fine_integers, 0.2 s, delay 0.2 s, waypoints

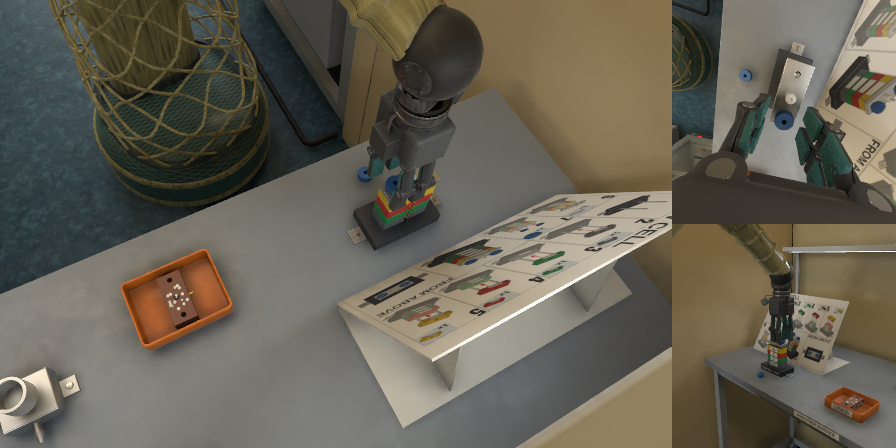R 903 -49 145, 1 0 -100, 98 -18 1, 46. Camera 1110 -380 760, -30 32 -90, 63 77 7
90282,-4858,14470,24083,20034,113,4558

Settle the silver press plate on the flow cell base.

90628,-3257,13600,24153,20067,21,4555
